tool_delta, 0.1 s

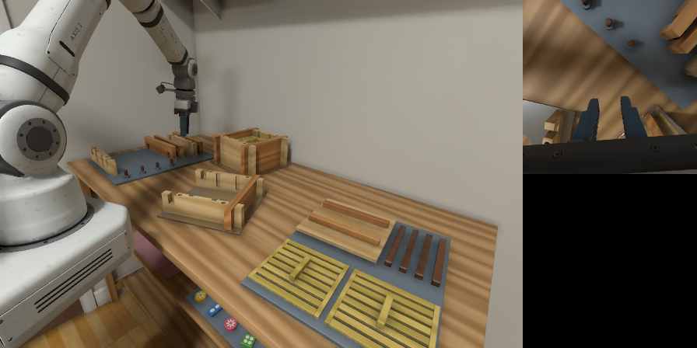R -281 247 966, -10 100 0, -2 0 100, 27. Base. Camera 413, 1 39 92, 100 -2 0

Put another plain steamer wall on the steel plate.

R541551507497502527500 B500500500
